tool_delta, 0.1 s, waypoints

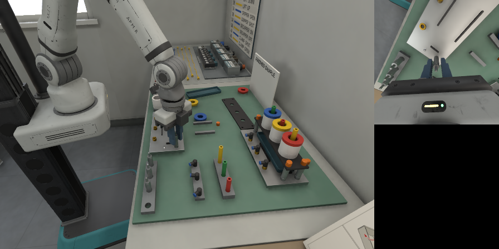R -50 421 495, -1 100 0, 67 0 75, 21. Base. Camera 1302, -2 59 80, 100 3 0

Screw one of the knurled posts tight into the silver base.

R500499500499500492500 B500500500
